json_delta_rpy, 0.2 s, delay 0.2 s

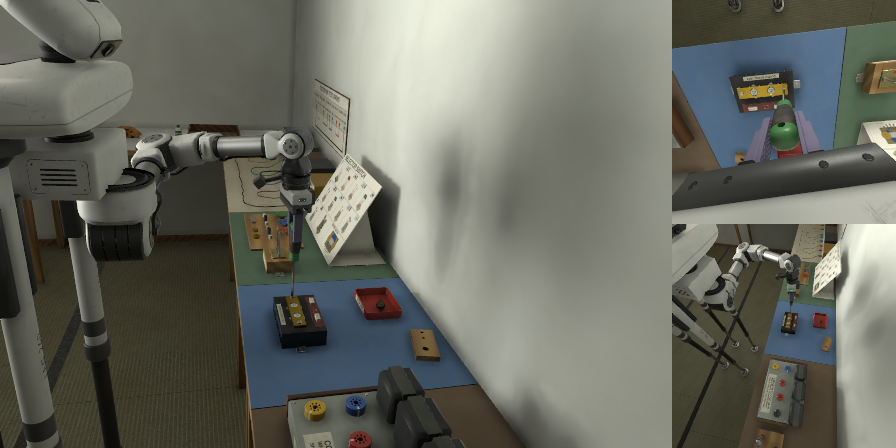R 582 223 229, 2 -1 -100, -22 98 -2, 31. Base. Camera 491 -907 709, 16 92 -37, 99 -14 7

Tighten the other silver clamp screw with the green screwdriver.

{"arm": {"position": {"x": -0.5, "y": -0.4, "z": 0.1}, "rotation": {"roll": 0.2, "pitch": 0.3, "yaw": 23.7}, "grip": 0.20}}
